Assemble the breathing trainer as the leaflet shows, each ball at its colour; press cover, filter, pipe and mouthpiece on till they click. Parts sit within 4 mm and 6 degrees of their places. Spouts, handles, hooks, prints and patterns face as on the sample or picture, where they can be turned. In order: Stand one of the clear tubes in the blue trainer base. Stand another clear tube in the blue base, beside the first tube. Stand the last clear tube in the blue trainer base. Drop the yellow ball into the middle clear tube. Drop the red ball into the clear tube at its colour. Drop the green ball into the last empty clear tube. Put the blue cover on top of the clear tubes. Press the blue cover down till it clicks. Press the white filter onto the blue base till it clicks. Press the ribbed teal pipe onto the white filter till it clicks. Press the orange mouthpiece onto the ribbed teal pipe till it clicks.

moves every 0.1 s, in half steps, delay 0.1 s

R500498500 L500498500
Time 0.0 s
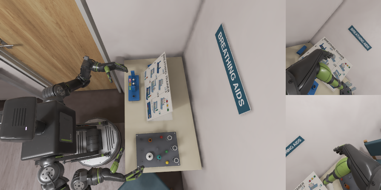C570 R486678236564523574576499435096t515488623i521606624m504606625r487607622l472604602e428708154 L458699355566510425425504434096t515512623i521394624m504394625r487393622l472396602e371763377

R500496500 L500494500
R498486500e500488500 L498486500e500488500
R498472502e500474500 L498474500e496476497
R500462502e500462500 L498462500e496464497
R500454500e502456500 L500454500e502456502
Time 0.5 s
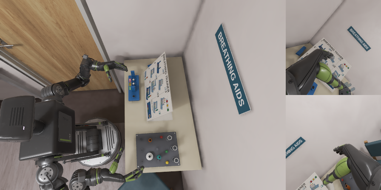C570 R486674236563523574576499435096t515488623i521606624m504606625r487607622l472604602e428705154 L458695354566510425425504434096t515512623i521394624m504394625r487393622l472396602e372760378

R500448500e504454503 L500448500e507452507
R498452500e504458503 L500452502e505456505
R498458500e500462500 L498458502e500460500
R498460500e500460500 L498458500e498460500
R498456500e500458500 L498458498e500460500
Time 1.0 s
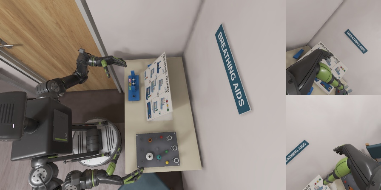C570 R486661236563523574576499435096t515488623i521606624m504606625r487607622l472604602e428693155 L458682355566510425425503434096t515512623i521394624m504394625r487393622l472396602e373748379

R498456500e500460500 L498458500e502460500
R498460500e500462500 L498460500e500462498
R498460500e498462500 L500460500e498462498
R498458500e498458500 L500458500e498460500
R498456500e500458500 L498458500e500458500
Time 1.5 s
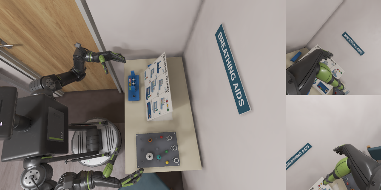C570 R486650236563523574576499435096t515488623i521606624m504606625r487607622l472604602e429682155 L458671355566510425425503434096t515512623i521394624m504394625r487393622l472396602e373737378

R498458500e500460500 L496458499e498460500
R498458500e500460500 L498458500e498460500
R498460500e498460498 L498460500e498462498
R498466500e495462497 L498466502e495466493
R498480500e493472495 L498478500e491478492
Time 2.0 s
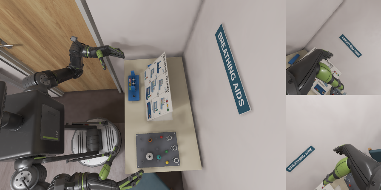C570 R486639236563523574576499435096t515488623i521606624m504606625r487607622l472604602e428671155 L458660355566510425425503434096t515512623i521394624m504394625r487393622l472396602e372726378

R496492499 Le495492495
L496498499
hold
hold
hold
L502486502497498493500
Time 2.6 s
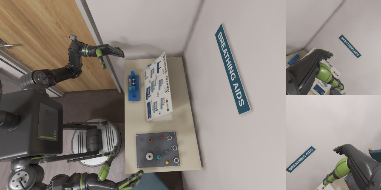C570 R486638236563523574576499435096t515488623i521606624m504606625r487607622l472604602e427667154 L458659355566510425425503434096t515512623i521394624m504394625r487393622l472396602e371723377

L503472505493494484500
L505462505491492476500
L507456505489490471500
L509452508488490469500
L509450508486490469500
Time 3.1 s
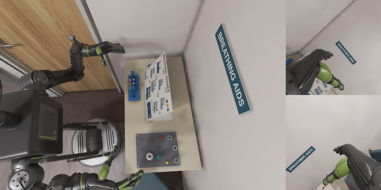C570 R486638236563523574576499435096t515488623i521606624m504606625r487607622l472604602e427667154 L460651356570494429430511430096t515512623i521394624m504394625r487393622l472396602e376726372

L511450508486490469500
L511450508488490469500
L511452508488490469500
L511454506487490471500
L509452506487490471500
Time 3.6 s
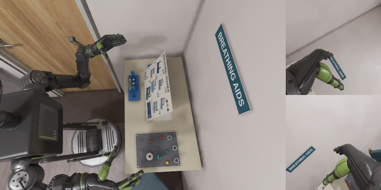C570 R486638236563523574576499435096t515488623i521606624m504606625r487607622l472604602e427667154 L464637359570465438442521422096t515512623i521394624m504394625r487393622l472396602e388730359

L509456508487490471500e543496458
L507466505490492478500e527496475
L503478505493494486500e517496485
L499488504e510498492
L498494502498500498500
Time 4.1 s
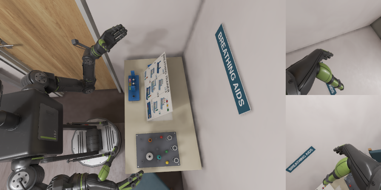C570 R486638236563523574576499435096t515488623i521606624m504606625r487607622l472604602e427667154 L467626360565445448453525415096t515512623i521394624m504394625r487393622l472396602e397729350

hold
hold
L498500502
hold
B501504500
B505515501
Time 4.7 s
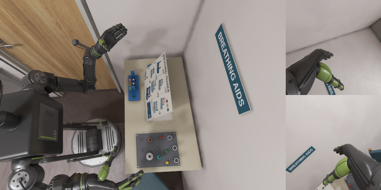C570 R486638236563523574576499435096t515488623i521606624m504606625r487607622l472604602e427667154 L467626360565444448454525415096t515512623i521394624m504394625r487393622l472396602e398729349

B510530503
B513542504
B514546505
R500496512 B513542504
B510531503
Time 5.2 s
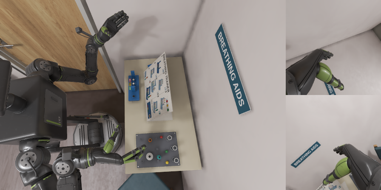C570 R488638260562523575577498436096t515488623i521606624m504606625r487607622l472604602e432667173 L468627384566444450455524414096t515512623i521394624m504394625r487393622l472396602e398729368

B505515501
hold
hold
hold
hold
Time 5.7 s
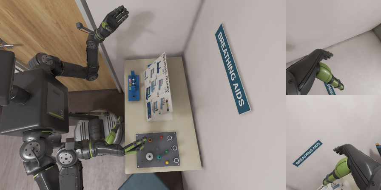C570 R489638262563522575577499436096t515488623i521606624m504606625r487607622l472604602e430667180 L468625386565444449455526415096t515512623i521394624m504394625r487393622l472396602e400729375

hold
hold
hold
hold
hold
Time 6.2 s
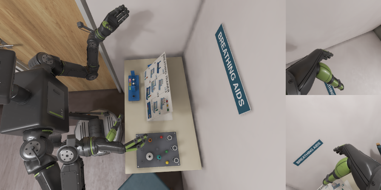C570 R489638265562523575577499436096t515488623i521606624m504606625r487607622l472604602e432667181 L468626389565444449455525414096t515512623i521394624m504394625r487393622l472396602e399729376

hold
Lm500503500
Li498500500m500520498r500513502l500503502
Li496500500m500547483r501546492l502524507
Li495500500m502555459r502560468l506556494
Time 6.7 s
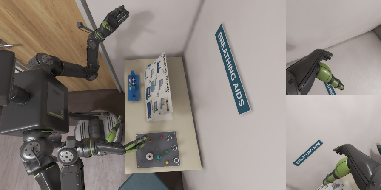C570 R489638264562523575577499436096t515488623i521606624m504606625r487607622l472604602e432667181 L468626388565444449455525414096t515512623i520394624m504409624r488403623l472398604e399729376

Lm503537455r502547450l507560465
Li498500500m502514469r502519457l504536454
Lr501504477l501507468
Ll500499487
Lm500500499l500499496
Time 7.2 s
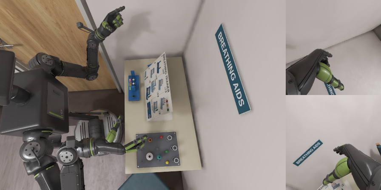C570 R489638264562523575577499436096t515488623i521606624m504606625r487607622l472604602e432667181 L468626388565444449455525414072t515512623i515395624m506457575r490460568l478461563e399729376

Rm500497500 Lr500500498l501500498
Ri498500500m500480498r500487501l500497502 Ll501500498
Ri496500500m500453483r500460494l502476507
Ri495500500m502445459r502440468l506444494 Ll500500499
Rm503463455r503451451l507440465
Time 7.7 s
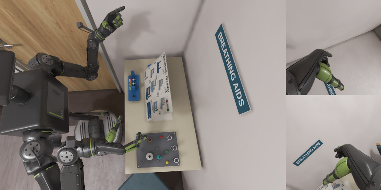C570 R489638264562523575577499436084t515488623i518605624m504568615r487576619l473587609e432667181 L468626388565444449455525414072t515512623i515394624m506457575r490460566l479461560e399729376

Ri498500500m502486469r503478455l504465454
Rl501493468
Rl500501487
Rm500500499r500500497l501500495
R498498502l501500497
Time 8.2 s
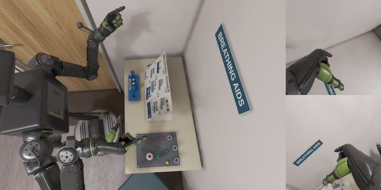C570 R489638264562523575577499436072t515488623i515605624m506543575r490540567l478539562e432667181 L468626388565444449455525414072t515512623i515394624m506457575r490460566l479461560e399729376

R497500505503498503500
R497504514507494508500
R500508520512490511500
R498510526517486516500e502500502
R497512532522484521500e500498498
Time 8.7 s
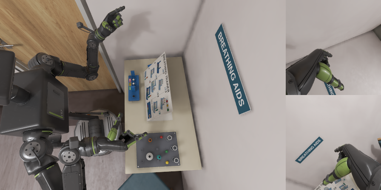C570 R489639268556521580580509441072t515488623i515606624m506543575r490540566l479539560e433668182 L468626388565444449455525414072t515512623i515394624m506457575r490460566l479461560e399729376

R494514538528482524500e500502498
R491514541533478529500e502506502
R490512545538476535500e503504505
R488508547544476542500e505506505
R486502548551476548500e507506508
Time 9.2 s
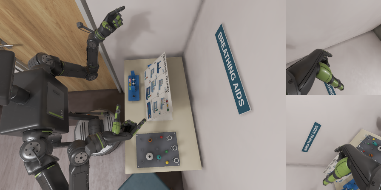C570 R487643279535507593582547466072t515488623i515606624m506543575r490540566l479539560e433669182 L468626388565444449455525414072t515512623i515394624m506457575r490460566l479461560e399729376

R486494546556476553500e505506505
R487486542561478560500e505504505
R490474535566480565500e507506508
R498464526569482570500e507506508
R511458517573484577500e509512508
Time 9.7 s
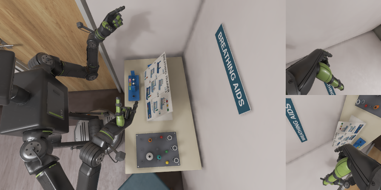C570 R485638290524466591543588522072t515488623i515606624m506543575r490540566l479539560e435670184 L468626388565444449455525414072t515512623i515394624m506457575r490460566l479461560e399729376

R523450505577488580500e509512508
R538448494580490585500e509510508
R554450479581492589500e507508508
R571460464583494591500e508510510
R586472453585496592500e508512510
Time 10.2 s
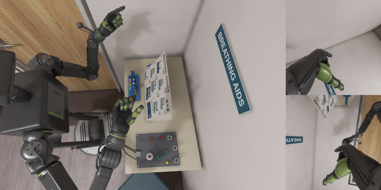C570 R498624286559440554476551583072t515488623i515606624m506543575r490540566l479539560e437673186 L468626388565444449455525414072t515512623i515394624m506457575r490460566l479461560e400729376

R599488441587500592500
R606506433589504593500
R610530427587506592500
R609552423587510590500
R601570421585514588500
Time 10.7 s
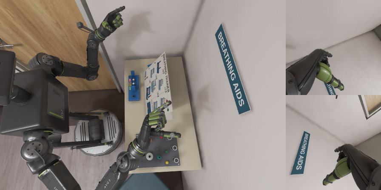C570 R529629266598485515479448583072t515488623i515606624m506543575r490540566l479539560e439676188 L468626388565444449455525414072t515512623i515394624m506457575r490460566l479461560e399729376

R590590423582518583500
R577604427579520580500
R561614433575522578500
R546618440570526572500
R529622449563528569500e504514509
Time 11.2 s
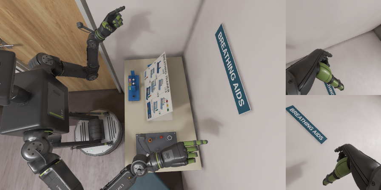C570 R550661245585551510549415520072t515488623i515606624m506543575r490540566l479539560e440678189 L468626388565444449455525414072t515512623i515394624m506457575r490460566l479461560e399729376

R513618458558528564500e505506507
R502610464553530558500e507504508
R494602472546528553500e507506508
R486590479540526550500e505506507
R481578484534524544500e508506510
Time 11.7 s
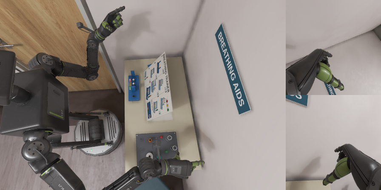C570 R551694235553581526583458464072t515488623i515606624m506543575r490540566l479539560e440681191 L468626388565444449455525414072t515512623i515394624m506457575r490460566l479461560e399729376

R478568489529522537500e505506507
R479556493524520532500e507504508
R480542496517516526500e505500505
R482530496512512519500
R486518497508508512500
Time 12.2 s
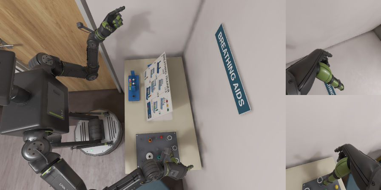C570 R544711232533586538581495442072t515488623i515606624m506543575r490540566l479539560e441682192 L468626388565444449455525414072t515512623i515394624m506457575r490460566l479461560e399729376

R492508498505504507500
hold
hold
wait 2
R497496503
R495494503
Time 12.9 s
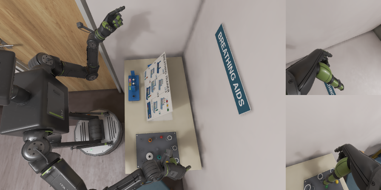C570 R543713232530586540580500439072t515488623i515606624m506543575r490540566l479539560e441682192 L468626388565444449455525414072t515512623i515394624m506457575r490460566l479461560e399729376

R495494503
hold
hold
R498472502t500505501i500495501
R498458502t500512502i500489502
R496492501t500514501i500487501
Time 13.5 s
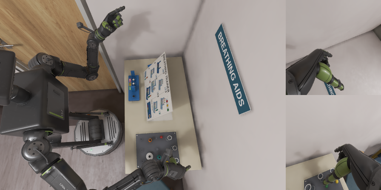C570 R543710232530586540580500439070t515489623i515604624m506543575r490540566l479539560e441682192 L468626388565444449455525414072t515512623i515394624m506457575r490460566l479461560e399729376

R497542503t500512500i500487500
R500570502t500510500i500489500
R500578502t500512500i500488500
R498582502t500508500i500493500
R498578502t500509499i500491499m500500498r500500499l500500499
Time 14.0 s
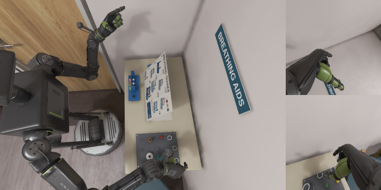C570 R543721232530587540580500440039t515509625i515583626m506543575r490540566l479539560e440686193 L468626388565444449455525414072t515512623i515394624m506457575r490460566l479461560e399729376

R498564502t500502500i500496500m500500499r499500500l499500500e498518508
R498548502t500502500l499500500
R498524502t500505500i500494500l501500500
R498508502t501519497i502481496m500500498r500501498l501500498
Rt500505499i500496499m500500501r501500500l501500500
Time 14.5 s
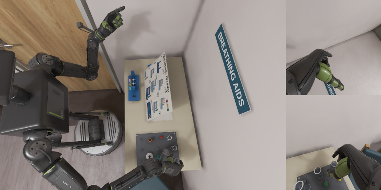C570 R543737232530587540580500440027t515517624i515575625m506543574r490540566l478539560e439691194 L468626388565444449455525414072t515512623i515394624m506457575r490460566l479461560e399729376

Rt500496500i499508501
Rl500500501
hold
hold
hold
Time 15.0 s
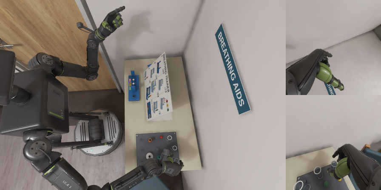C570 R543737232530587540580500440026t515518624i515576625m506543574r491540566l479539560e439691194 L468626388565444449455525414072t515512623i515394624m506457575r490460566l479461560e399729376

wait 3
R501516488t500503500i500497500
R505536478t500507500i501493499m500500499
R502544482t500502500i500497500m499500500
R499538494t500508499i500492499m500500499r500500499l500500499
R498520500t499498500i499502500m500500501r499500500l501500500
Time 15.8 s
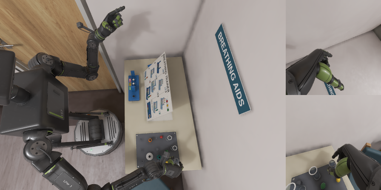C570 R544744229530587540580500440019t515523624i516571625m506543574r491540566l479539560e439693195 L468626388565444449455525414072t515512623i515394624m506457575r490460566l479461560e399729376

Rl501500500
Rm500500501r500500501l500500501
hold
Rt500504500i500496500
Ri500496500
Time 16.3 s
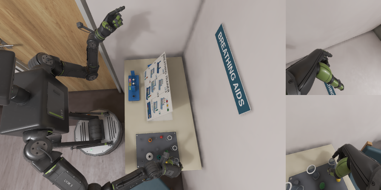C570 R544747229530587540580500440022t515521624i515573625m506543575r490540566l479539560e439694196 L468626388565444449455525414072t515512623i515394624m506457575r490460566l479461560e399729376

hold
Rt500503500i500496500
Rt500503500
Ri500496500
Rt500503500i500496500
Ri500496500
Ri500497499m500500499l500500499
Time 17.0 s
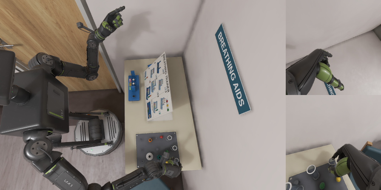C570 R544747229530587540580500440012t515527624i515566625m506543575r490540566l479539560e439694196 L468626388565444449455525414072t515512623i515394624m506457575r490460566l479461560e399729376

Rt501508498i501493498m500500497r500500498l500500498
Rt501513496i502488496r500500497l501500497
Rt501513496m500500497r500500497
R498494502t501513496i502487496m500500497r500500497l501501497
R498482502t501513497m500500497r500500497
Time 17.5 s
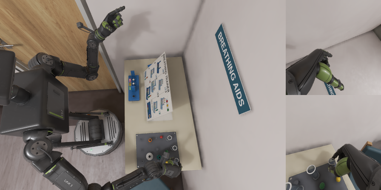C570 R544747229530587540580500440010t515529624i516565625m506543572r490540563l479539557e439694196 L468626388565444449455525414072t515512623i515394624m506457575r490460566l479461560e399729376

R498468500m500500497r500500497l500500498
R498464502m500500497r500500497l500500498
R496470501
R498480502m500500497r500501497l500501498
R498490502
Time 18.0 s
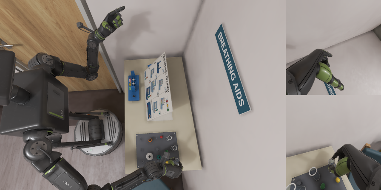C570 R544741229530587540580500440010t515529624i516564625m506543567r491540559l479540554e439692195 L468626388565444449455525414072t515512623i515394624m506457575r490460566l479461560e399729376

hold
Rm500501498r499501499l500501499
hold
hold
R498476502500498500500t502513496m500501499r500502499l500501499
R493454503500496500500
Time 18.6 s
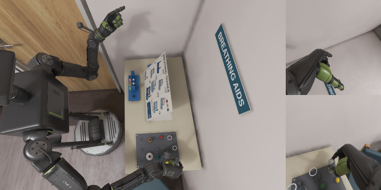C570 R544740229530587540580500440010t515529624i516564625m507545563r490541557l478542552e439692194 L468626388565444449455525414072t515512623i515394624m506457575r490460566l479461560e399729376

R474438515500492500500
R452436531500486500500
R431450546500484500500e477474466
R418472558500484500500
R420486569500482500500
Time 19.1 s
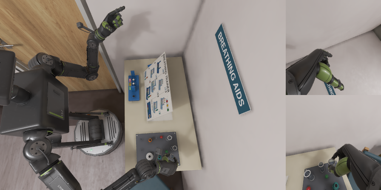C570 R533726236526586543586500448011t515529624i516565625m507545562r490543556l478542551e435686188 L468626388565444449455525414072t515512623i515394624m506457575r490460566l479461560e399729376

R426490576500478500500
R433492584500478500500
R440490587500480500500
R447488593500482500500
R449490595500486500500e527514528
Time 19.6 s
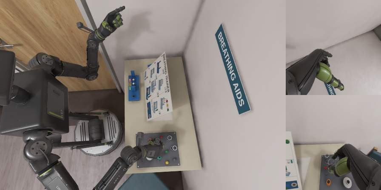C570 R515723259518586547594499465011t515529624i516565625m507545562r490543556l478542551e432686186 L468626388565444449455525414072t515512623i515394624m506457575r490460566l479461560e399729376

R453488594500486500500
R457486595502486500500
R457488597502488502500
R459490597500490500500
R461490598500490500500e541518566
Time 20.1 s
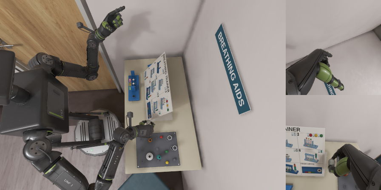C570 R503721285512586549597500476011t516529624i516565625m507545562r490543556l478542551e441692197 L468626388565444449455525414072t515512623i515394624m506457575r490460566l479461560e399729376

R461488598500490500500e540516570
R463486598500490500500e539514578
R463490596500490500500e534512579
R465488597500488500500e531508582
R464490599500488500500e527506586
